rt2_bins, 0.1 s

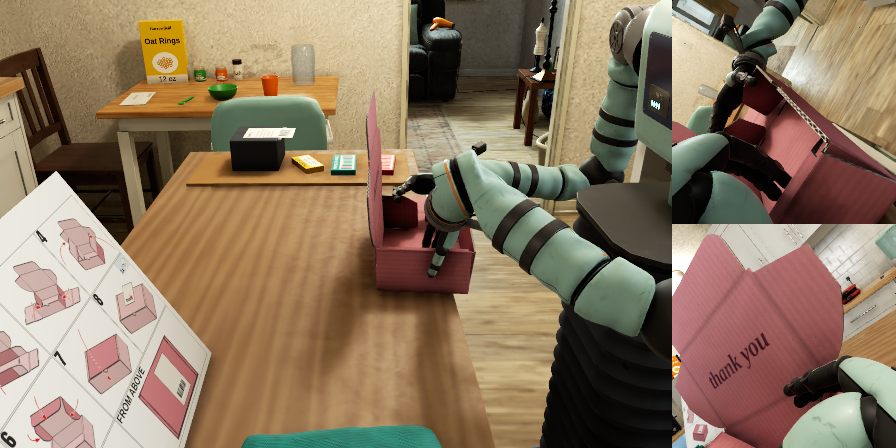R 436 -89 936, 6 100 -1, 99 -5 12, 81, tips 13 -6 103, 18 89 104, 3 90 105. L 447 89 908, 23 -9 -97, 8 99 -7, 47, tips 13 -10 104, 17 -70 105, 4 -70 105. Base. Camera 565 925 1363, 3 -90 -42, -100 -2 -2

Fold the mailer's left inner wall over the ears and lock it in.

0 128 128 128 128 128 128 0 128 128 128 128 128 128 128 128 128 128 129 123 131 121 130 138 128 127 128 128 129 128 128 129 128 128 128 128
